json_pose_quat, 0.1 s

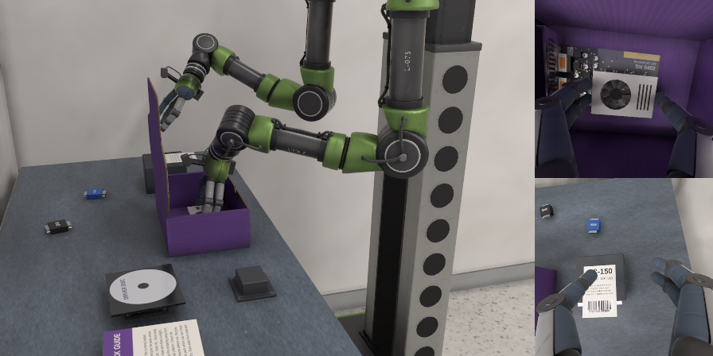R 481 -340 164, 61 0 -79, 0 -100 0, 75, tips 0 -47 146, 12 45 147, -12 45 147. L 435 11 39, 31 1 -95, 0 -100 -1, 85, tips 0 51 145, 12 -50 147, -12 -51 146. Base. Camera 624 1244 594, -25 -90 -36, -96 27 0
{"right": {"position": [0.481, -0.340, 0.164], "rotation": [0.001, 0.946, 0.000, 0.323], "gripper": 0.075, "thumb": [0.000, -0.047, 0.146], "index": [0.012, 0.045, 0.147], "middle": [-0.012, 0.045, 0.147]}, "left": {"position": [0.435, 0.011, 0.039], "rotation": [0.005, -0.988, -0.001, -0.155], "gripper": 0.085, "thumb": [0.000, 0.051, 0.145], "index": [0.012, -0.050, 0.147], "middle": [-0.012, -0.051, 0.146]}, "base": [0.000, 0.000, 0.000]}

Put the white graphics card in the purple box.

{"right": {"position": [0.480, -0.340, 0.164], "rotation": [0.002, 0.946, 0.000, 0.324], "index": [0.012, 0.046, 0.147], "middle": [-0.012, 0.046, 0.147]}, "left": {"position": [0.433, 0.012, 0.080], "rotation": [0.002, -0.990, -0.001, -0.142], "gripper": 0.094, "thumb": [0.000, 0.059, 0.145], "index": [0.012, -0.058, 0.147], "middle": [-0.012, -0.058, 0.146]}}
